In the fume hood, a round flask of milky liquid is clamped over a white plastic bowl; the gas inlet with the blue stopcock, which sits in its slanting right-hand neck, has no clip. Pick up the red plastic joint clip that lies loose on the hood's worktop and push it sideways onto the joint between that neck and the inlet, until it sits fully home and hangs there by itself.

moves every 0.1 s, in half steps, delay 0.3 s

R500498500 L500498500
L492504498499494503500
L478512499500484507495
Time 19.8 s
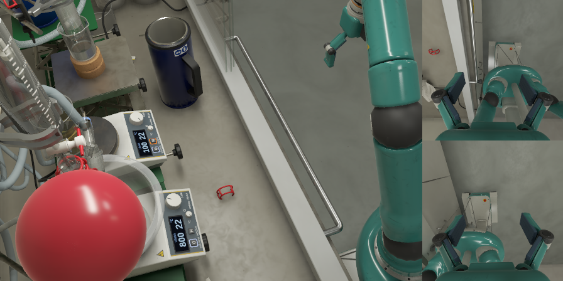C555 R654713476500600500595500530096e689657413 L568670420500600500595500530096e572649359

R501496497 L465522500501474509500
L456528501502468511496
L452530498501466513500
L453530496501466513497
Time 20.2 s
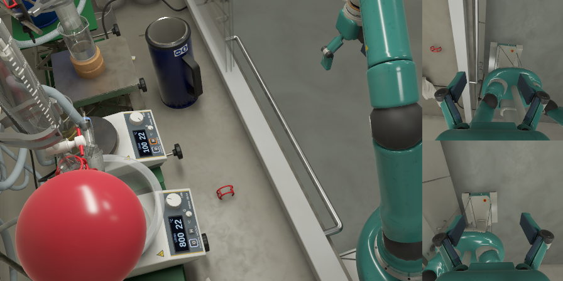C555 R654713476500600500595500530096e689657413 L565672420497600500592503538091e572649358

L452530494501466513500
L451530492502468515497
L449532489502468515500
L450532486502466515496
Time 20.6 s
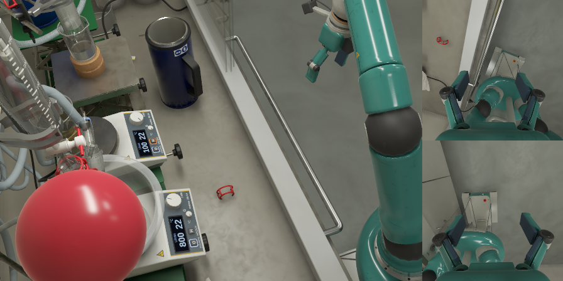C555 R654713476500600500595500530096e689657413 L554679420488599498579511561085e569649355

L450534486505468516500
L450534483506468517496
L450534479506468517500
L449534477506468517496
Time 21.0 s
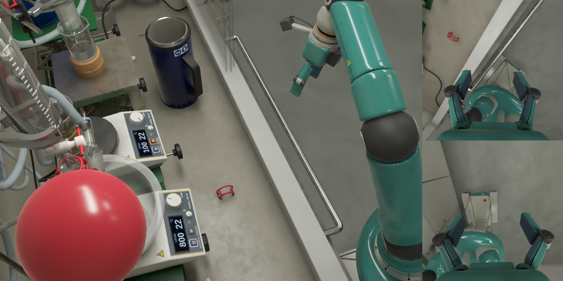C555 R654713476500600500595500530096e689657413 L543687418477597495559518579077e567649352

L448536475506468517500
L449538473506470517496
L451538469509470518500
L453538465511470519495
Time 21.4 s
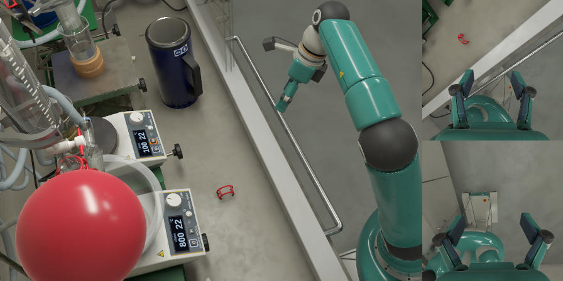C555 R654713476500600500595500530096e689657413 L531696413466594492535520591069e565649348

L456542461511472519500
L456544459511472519493
L459548455513472518500
L463550450516472519492
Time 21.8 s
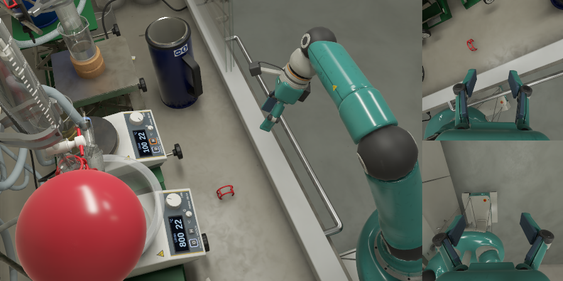C555 R654713476500600500595500530096e689657413 L520705406456589489510517598060e563649343

L469554444518472517500
L477560442518472515495
L486558445519476512500
L494548452517482509500
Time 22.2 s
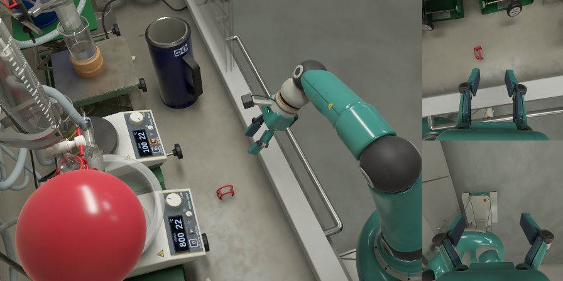C555 R654713476500600500595500530096e689657413 L511717396446583488487506599046e563648338

L501530467511488503500
L501510486
hold
L500498500500500500500
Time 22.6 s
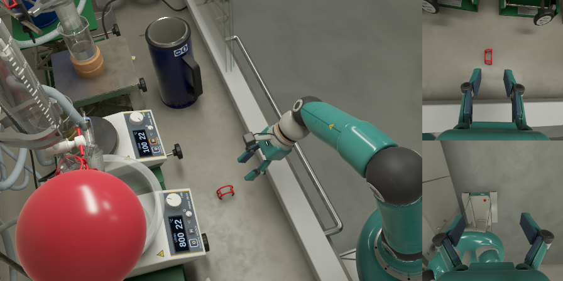C555 R654713476500600500595500530096e689657413 L508729385442580489471492595043e564648332

hold
hold
hold
L500496500
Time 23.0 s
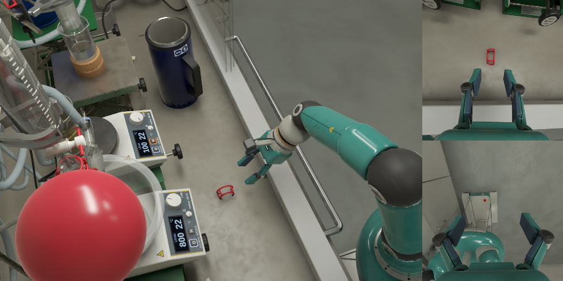C555 R654713476500600500595500530096e689657413 L508730384442581490470491595043e565648331

L500494500
hold
hold
L499500498
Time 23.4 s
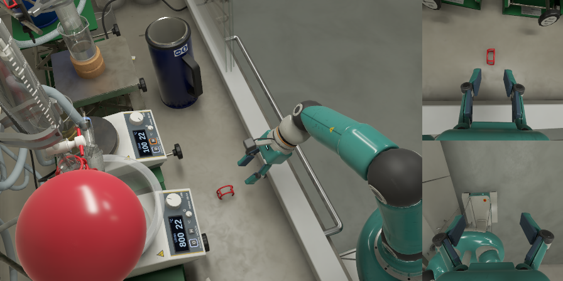C555 R654713476500600500595500530096e689657413 L508730384442581490470491595043e565648331

L489516493
L478534490500498500500
L472542489
L472542489
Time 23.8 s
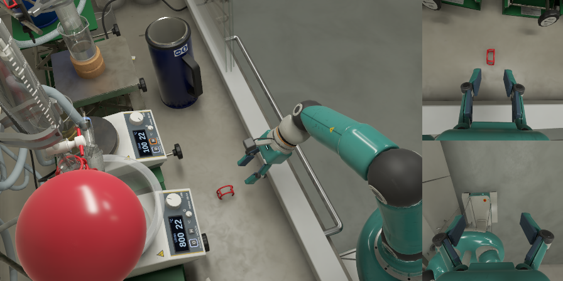C555 R654713476500600500595500530096e689657413 L508730384442581490470491595043e565648331

L473538490
L477532493
L481522495
L488512496
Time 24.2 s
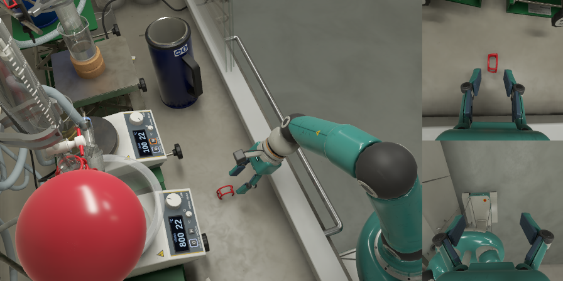C555 R654713476500600500595500530096e689657413 L502740381442581489469491595043e561649335

L495504499
L499502498
L499500498
hold
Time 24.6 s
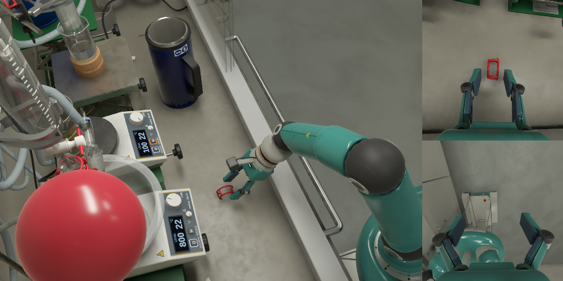C555 R654713476500600500595500530096e689657413 L498745381442581489469491595043e558651338

hold
hold
L500498500500500500492
hold
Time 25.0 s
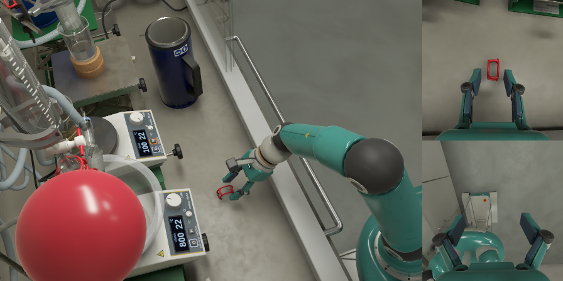C555 R654713476500600500595500530096e689657413 L498745381442581489469491595043e557651339

hold
hold
L500498500500500500477
hold
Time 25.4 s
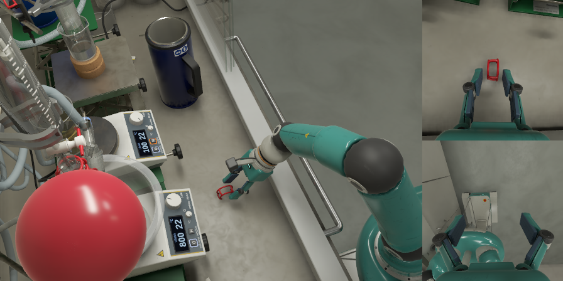C555 R654713476500600500595500530096e689657413 L498745381442581489469491595034e557651339

hold
hold
hold
hold
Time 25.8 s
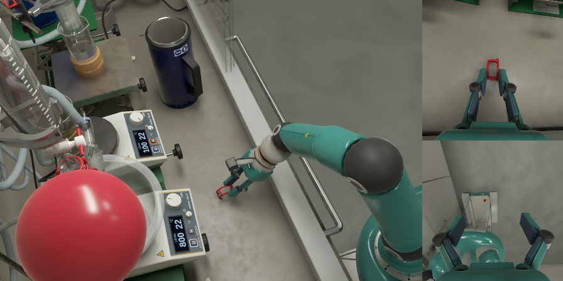C555 R654713476500600500595500530096e689657413 L498745381442581489469491595021e557651339

L502484499
L501462497497500502500
L497446495488504503500
L495440491475508506500
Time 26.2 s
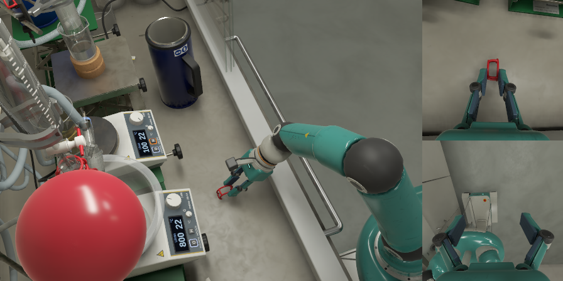C555 R654713476500600500595500530096e689657413 L498745381442581489469491595020e557651339

L494442490466510506500
L497442490463512508500
L498440489462512507500
L500440488464512506500
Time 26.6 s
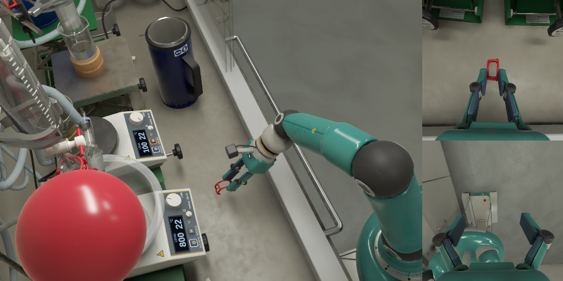C555 R654713476500600500595500530096e689657413 L497734380439577481474503596020e560650336

L500440488464512503500
L500438488464512503500
L500436488463510501500
L498436489463510501500
